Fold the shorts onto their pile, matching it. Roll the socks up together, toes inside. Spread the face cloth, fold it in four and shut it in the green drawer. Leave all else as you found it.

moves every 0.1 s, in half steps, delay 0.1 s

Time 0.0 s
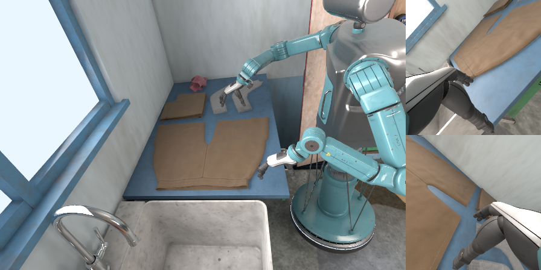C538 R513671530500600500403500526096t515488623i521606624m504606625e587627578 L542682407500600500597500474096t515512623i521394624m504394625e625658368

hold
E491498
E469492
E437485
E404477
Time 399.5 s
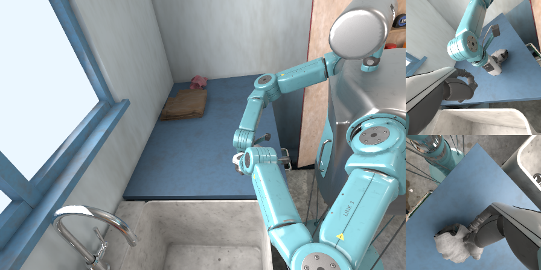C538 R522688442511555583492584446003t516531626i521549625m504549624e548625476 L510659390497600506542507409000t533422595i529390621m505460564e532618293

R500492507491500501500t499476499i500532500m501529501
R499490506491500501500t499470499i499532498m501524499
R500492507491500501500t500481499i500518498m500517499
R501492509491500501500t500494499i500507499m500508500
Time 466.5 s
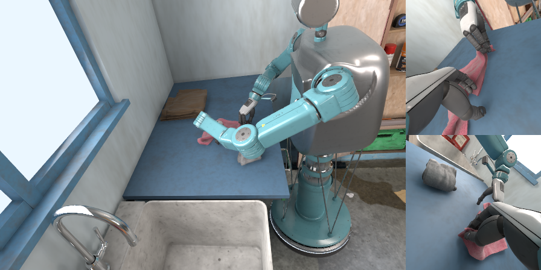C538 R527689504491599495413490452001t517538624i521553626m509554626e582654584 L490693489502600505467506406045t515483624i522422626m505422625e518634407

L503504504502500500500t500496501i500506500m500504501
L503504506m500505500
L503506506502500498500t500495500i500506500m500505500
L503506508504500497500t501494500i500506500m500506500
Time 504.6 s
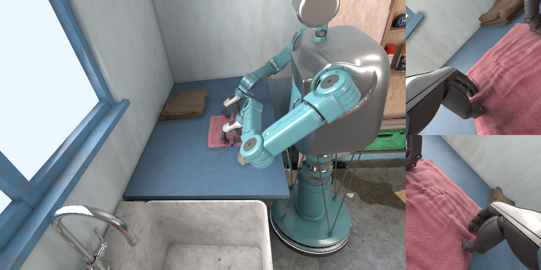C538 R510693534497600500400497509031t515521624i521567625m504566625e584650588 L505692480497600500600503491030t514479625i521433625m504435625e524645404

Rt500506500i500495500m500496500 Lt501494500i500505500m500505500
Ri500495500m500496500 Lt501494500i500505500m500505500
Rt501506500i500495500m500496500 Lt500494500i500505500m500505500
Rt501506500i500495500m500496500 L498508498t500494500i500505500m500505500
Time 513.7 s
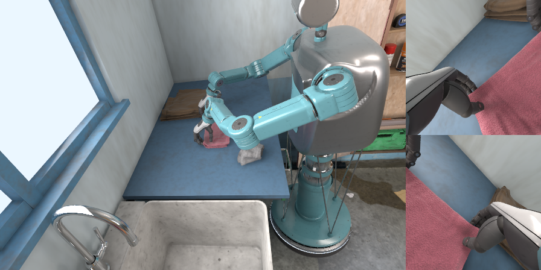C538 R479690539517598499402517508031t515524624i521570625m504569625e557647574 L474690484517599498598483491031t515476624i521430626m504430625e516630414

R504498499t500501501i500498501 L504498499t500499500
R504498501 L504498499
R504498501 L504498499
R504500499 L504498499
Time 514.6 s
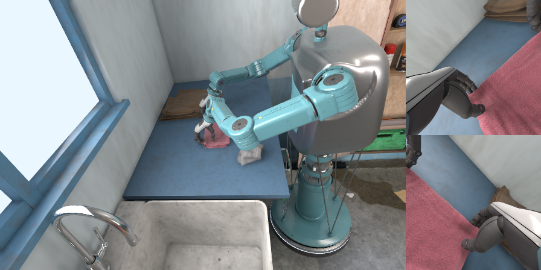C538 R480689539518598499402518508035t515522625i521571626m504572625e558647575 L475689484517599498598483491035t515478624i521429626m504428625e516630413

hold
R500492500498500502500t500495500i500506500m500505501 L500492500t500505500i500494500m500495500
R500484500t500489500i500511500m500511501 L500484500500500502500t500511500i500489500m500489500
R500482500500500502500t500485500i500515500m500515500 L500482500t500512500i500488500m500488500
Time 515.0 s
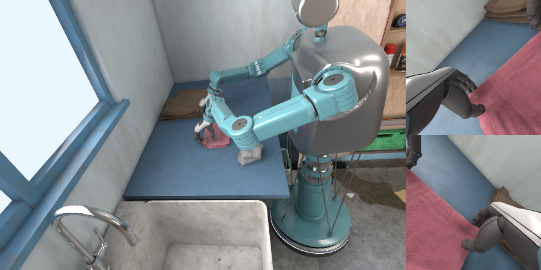C538 R480688539517599498402517508039t515520625i521574626m504574625e558647575 L475688484517599498598483491039t515480624i521426626m504426625e516630413

R500480500501500504500 L500482500500500502500
R500480500 L500482500501500504500
R502482500500500502500 L502480500
R502484500501492504500 L502482500501504504500
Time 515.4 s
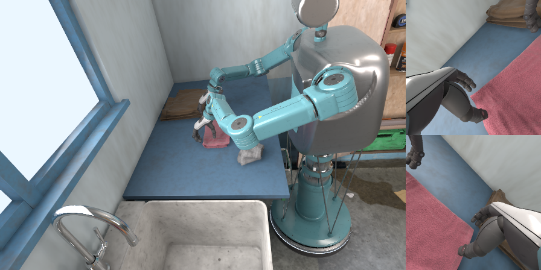C538 R480684539515599498401515508065t515507625i521587626m504587625e558646576 L475684484514599499599486491059t515490624i521416626m504416625e515628412

R502486498499480504500 L503482495501508504500
R501486496499474504500 L504482491501508504500
R501486494499472504500e502484514 L505482485501508506500
R503486491498472502500 L509484480501510506500
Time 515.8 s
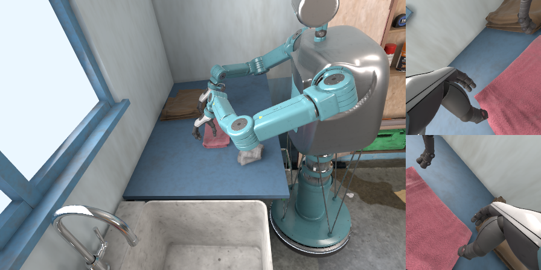C538 R480680538511599500401511494066t515506625i521587626m504587625e559645578 L476680482511599499598489487060t515490624i521416626m504416625e515627409

R504484489499472504500 L511484474501510504500
R505486485499470504500 L513484469501510504500
R505488485499470504500 L514484467503510506500e504488453
R505488483499470504500 L516486465503512506500
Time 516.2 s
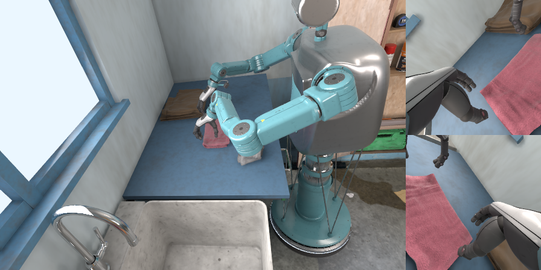C538 R481677536508600501404508472066t515506625i521587626m504587625e560642581 L478676476507600499598493479060t515490624i521416626m504416625e515625401

R505490483499470504500 L516486463501510504500
R505492483499470504500 L516484463501510504500
R507494482498470502500 L516484463501510506500
R507496481498468502500 L514486463501510506500
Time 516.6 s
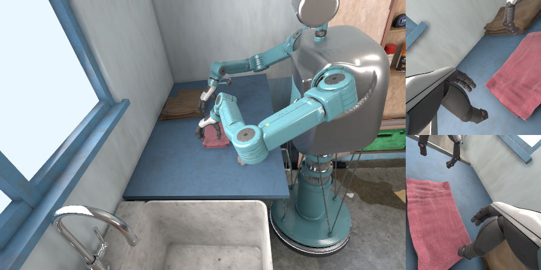C538 R482675532505600502413505451066t515506625i521587626m504587625e560641582 L481673469502600500596498471060t515490624i521416626m504416625e517623390

R505498481499468504500 L512488465501510504500
R505498481498468502500 L512488467500510502500
R507500481498470500500 L513486469500510502500
R506502479498470500500 L513486469501508504500
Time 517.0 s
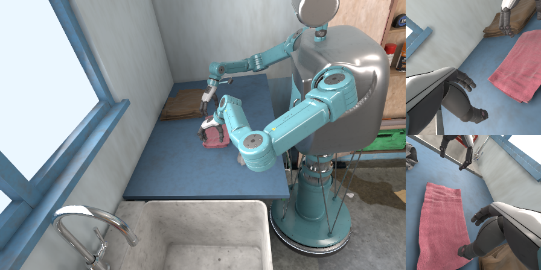C538 R483675528502600502427503432066t515506625i521587626m504587625e559640581 L484670461499600500593501464060t515490624i521416626m504416625e521622380

R506502479498470500500 L512488467501508504500
R506500479498470500500 L510488468502508502500
R506500479498470500500 L511488470502508502500
R506502479498472500500 L511490470500508502500
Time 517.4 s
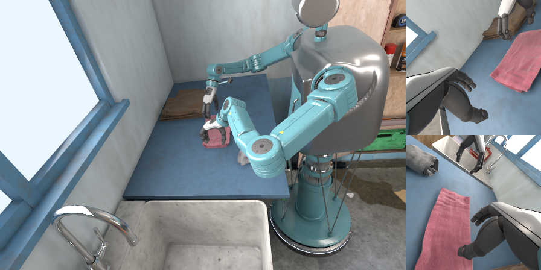C538 R485675523501600501444502417066t515506625i521587626m504587625e556640579 L487667454497600502591504458060t515490624i521416626m504416625e525620372

R506502477498472500500 L513490469500508502500
R506502477498474500500 L511490470502508502500
R506504477498474502500 L511492472502508502500e525486467
R506504477498474502500 L511492474500506502500e523484469
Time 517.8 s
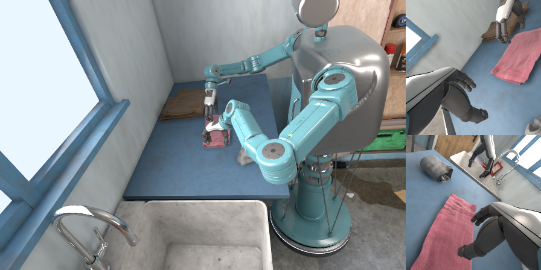C538 R486676518501600500462500407066t515506625i521587626m504587625e553640576 L489665448495600503588506453060t515490624i521416626m504416625e530618364

R506504479498476500500 L510492474500506502500
R506506479498478500500 L510492474500506502500
R506506479500478500500 L510494474502506502500
R507504481500480500500 L508494476502506502500
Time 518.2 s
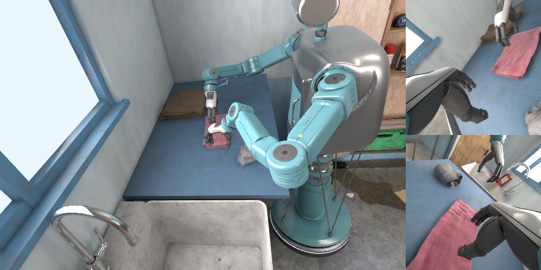C538 R487677513500600499480499402066t515506625i521587626m504587625e550641573 L491663442493600504585508449060t515490624i521416626m504416625e535615358

R505504481498482500500 L507496481500504502500
R502504489 L504498489
R501502496500496500500 L501498496500502500500
hold
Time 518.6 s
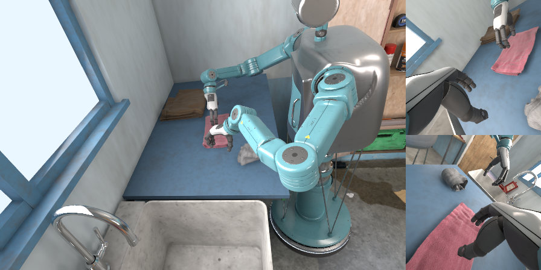C538 R488677510500600498490498401066t515506625i521587626m504587625e548641569 L492663439492600505584509447060t515490624i521416626m504416625e540614354

L500500500
R498502500
R498514498
R497526496
R495532495
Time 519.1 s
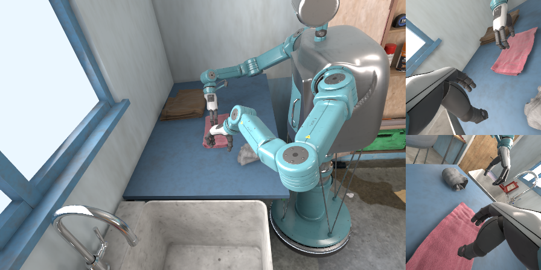C538 R488679510500600498490498400066t515506625i521587626m504587625e548641569 L492663439492600505584509446060t515490624i521416626m504416625e540614353

R493534495
R495534495
R497532494
R497526496500498500500
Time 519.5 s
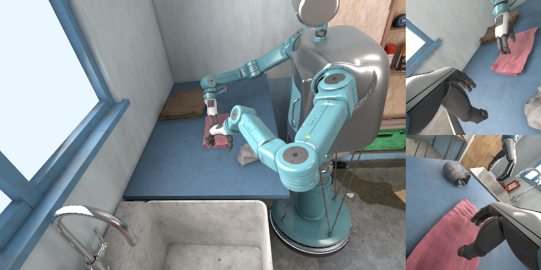C538 R487686509500600498491498400066t515506625i521587626m504587625e548644567 L492663439492600505584509446060t515490624i521416626m504416625e540614353

R498522498
R498516498
R500512500
R500510500
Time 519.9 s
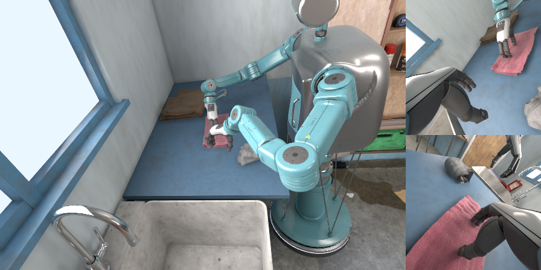C538 R486691508500600498491498400066t515506625i521587626m504587625e548645565 L492663439492600505584509446060t515490624i521416626m504416625e540614353

R500510500
hold
R500506502
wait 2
Rt500504500i500496500m500495501
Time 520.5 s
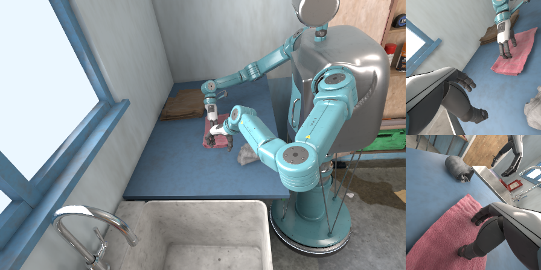C538 R486692508500600498491498400066t515506625i521587626m504587625e548645564 L492663439492600505584509446060t515490624i521416626m504416625e540614353

Rm500495500
Ri500496500m500495500
Rt500504500i500496500m500495500
Rt500504500i500496500m500495500
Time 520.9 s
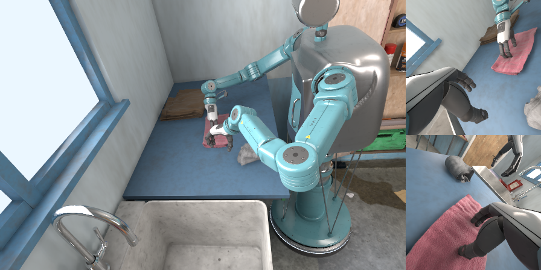C538 R486692508500600498491498400061t515508625i521584626m504583625e548645564 L492663439492600505584509446060t515490624i521416626m504416625e540614353

Rt500504500i500495500m500495500
Rt500505500i500495500m500495500
Rt500505500i500495500m500495500
Rt500505500i500495500m500495500
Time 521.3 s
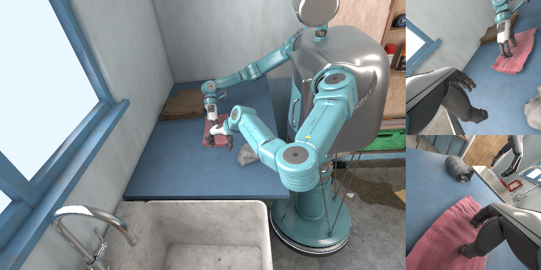C538 R486692508500600498491498400054t515510624i521579626m504578625e548645564 L492663439492600505584509446060t515490624i521416626m504416625e540614353

Rt500505500i500495500m500495500
Rt500505500i500494500m500495500
R502506500498500500500t500505500i500494500m500495500
Rt500505500i500494500m500495500
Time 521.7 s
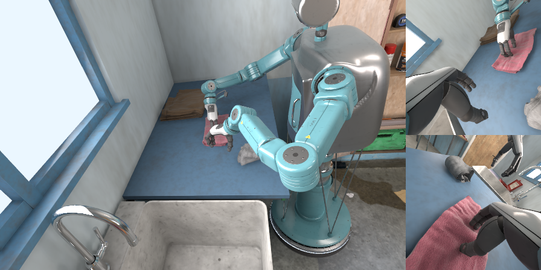C538 R486692508500600498491498400045t515513624i521573626m504573625e548645564 L492663439492600505584509446060t515490624i521416626m504416625e540614353

R500506502t500505500i500494500m500495500
Rt500506500i500494500m500495500
Rt500506500i500494500m500495500
Rt500506500i500493500m500495500
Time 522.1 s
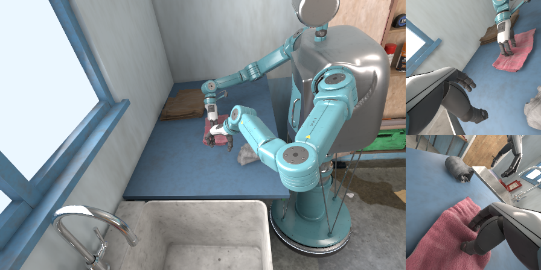C538 R486692508500600497491497400035t515517625i521567626m504567625e549646565 L492663439492600505584509446060t515490624i521416626m504416625e540614353

R500506502498500500500t500506500i500493500m500495501
Rt500507499i500493499m500496500
Rt500507500i500492499m500495500
Rt500507500i500493499m500495500
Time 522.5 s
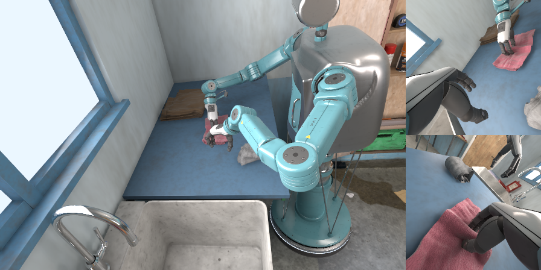C538 R486692508499600497492496400024t515522624i521560626m504561625e549646565 L492663439492600505584509446060t515490624i521416626m504416625e540614353

Ri500494500m500495500
Rt501507500i500494500m500495500
Rt501508500i500494500m500495500
Rt501508500i500492499m500495500
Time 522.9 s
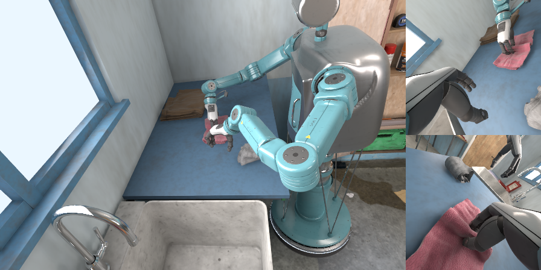C538 R486692508499600497492496400014t515526625i521555626m504556626e549646565 L492663439492600505584509446060t515490624i521416626m504416625e540614353

Rt500503499i500493498m500494500
Rm500494499
Ri500497499m500493499
Rt501514497i499494498m500497498
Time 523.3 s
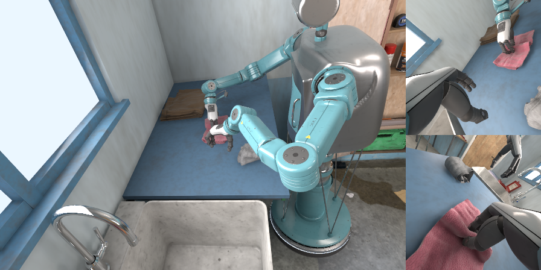C538 R486692508499600496492496400010t515525625i521549625m504552626e549646565 L492663439492600505584509446060t515490624i521416626m504416625e540614353

Rt503530491i498485493m500493495
Rt505542483i497477488m501489493
Rt505543480i497474485m501487492
hold
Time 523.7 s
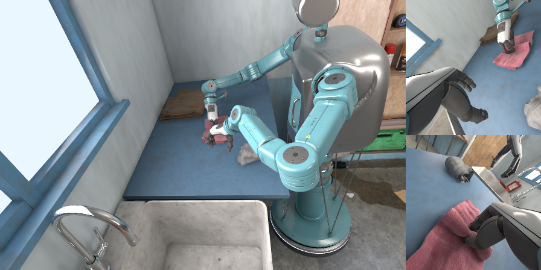C538 R486692508499600497492496400005t515530625i521549625m505551625e549646565 L492663439492600505584509446060t515490624i521416626m504416625e540614353

hold
Rt505541480m499486492
R502502500t505542480i496473484
R502496500m499485492
R502488500
R500478500
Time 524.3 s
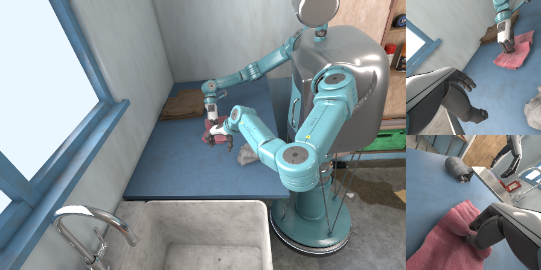C538 R487691508499600497491497400005t516531624i522550625m506552626e549646565 L492663439492600505584509446060t515490624i521416626m504416625e540614353

R500472500
R502470500
R502468498
R502466498
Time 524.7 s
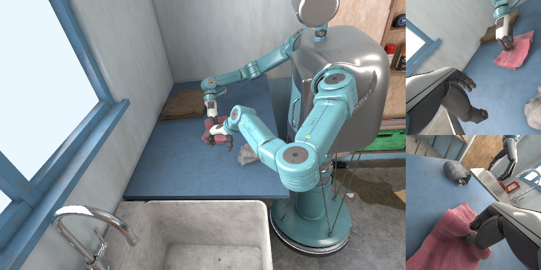C538 R487686508499600496491496400005t516531624i522550625m506552626e549644566 L492663439492600505584509446060t515490624i521416626m504416625e540614353

R506464499
R509460496500500498500e497484515
R513456494
R517454491
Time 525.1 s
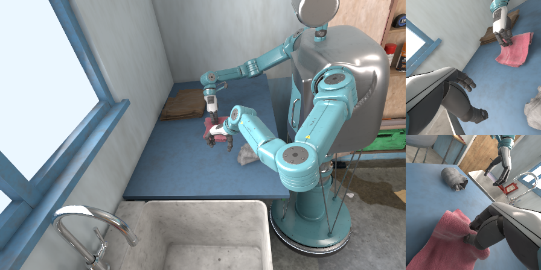C538 R488678508500600496491496400005t516531624i522550625m506552626e548641568 L492663439492600505584509446060t515490624i521416626m504416625e540614353

R519456493
R521458492
R521460490
R521464490
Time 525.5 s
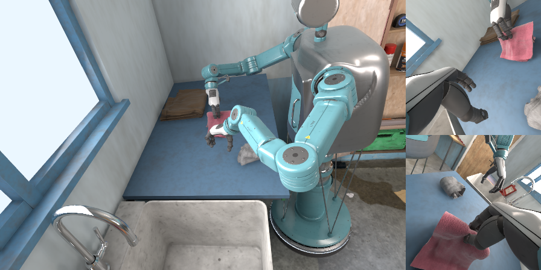C538 R492669506500600496491496400005t516531624i522550625m506552626e547639571 L492662439492600505584509446060t515490624i521416626m504416625e540614353

R521468492
R521470492
R521472492
R521474490
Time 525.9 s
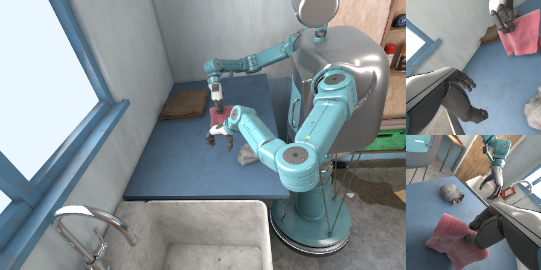C538 R497661504500600496491496400005t516531624i522550625m506552626e547637572 L492663439492600505584509446060t515490624i521416626m504416625e540614353

R515482493
hold
hold
R500500500
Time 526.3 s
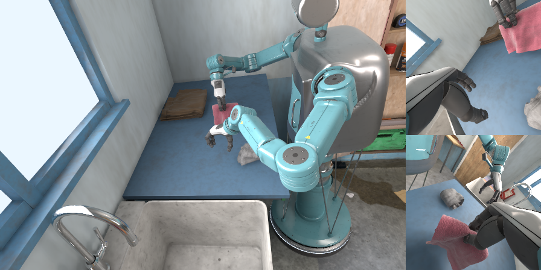C538 R500657503500600496491496400005t516531624i522550625m506552626e547636573 L492663439492600505584509446060t515490624i521416626m504416625e540614353

hold
hold
hold
hold
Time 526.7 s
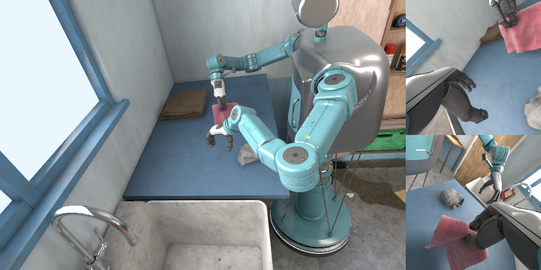C538 R500657503500600496491496400005t516531624i522550625m506552626e547636573 L492663439492600505584509446060t515490624i521416626m504416625e540614353

hold
hold
hold
hold
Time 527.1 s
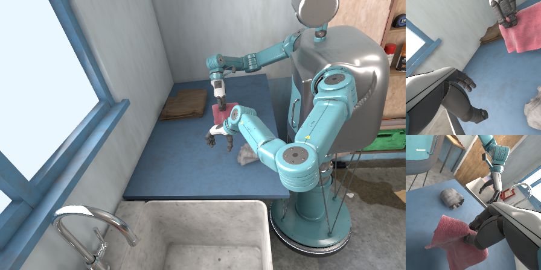C538 R500657503500600496491496400005t516531624i522550625m506552626e547636573 L492663439492600505584509446060t515490624i521416626m504416625e540614353

hold
hold
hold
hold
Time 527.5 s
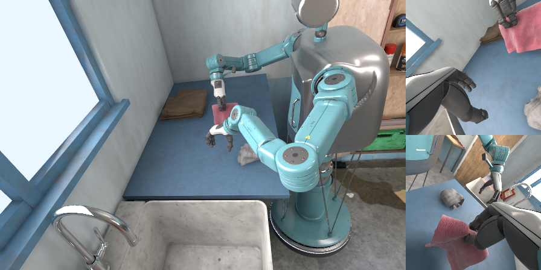C538 R500657503500600496491496400005t516531624i522550625m506552626e547636573 L492663439492600505584509446060t515490624i521416626m504416625e540614353

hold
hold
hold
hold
